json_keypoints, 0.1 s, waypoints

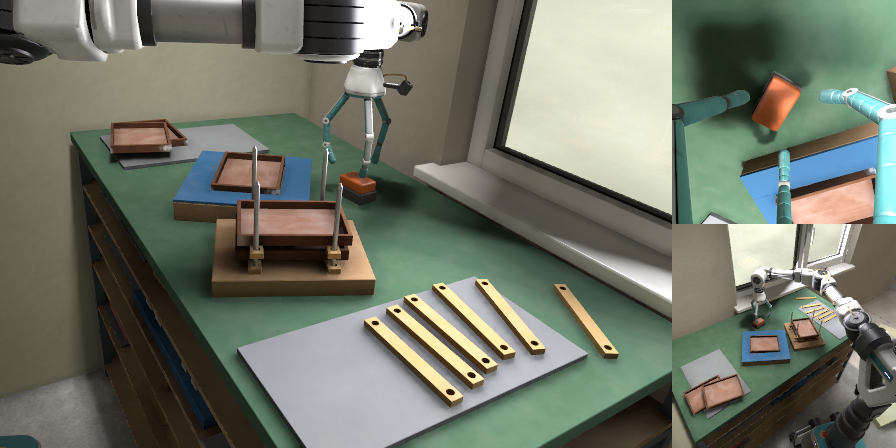R 374 -730 882, 0 0 -100, -53 85 0, 92, tips 0 -52 200, 45 26 200, -45 26 200. Base. Camera -730 -481 1290, 88 -17 -44, -15 -98 8
{"arm": {"points": [374.4, -730.2, 1002.0, 403.5, -777.2, 881.8, 344.2, -682.8, 882.2], "thumb": [0.0, -52.0, 199.7], "index": [45.4, 26.3, 199.8], "middle": [-44.9, 26.2, 199.6]}, "base": [0.0, 0.0, 0.000]}

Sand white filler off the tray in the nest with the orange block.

{"arm": {"points": [377.5, -728.8, 981.3, 406.7, -776.1, 861.1, 347.0, -681.1, 861.6], "thumb": [0.0, -51.3, 199.7], "index": [46.0, 26.5, 199.8], "middle": [-45.5, 25.7, 199.6]}, "base": [0.1, 0.0, 0.000]}
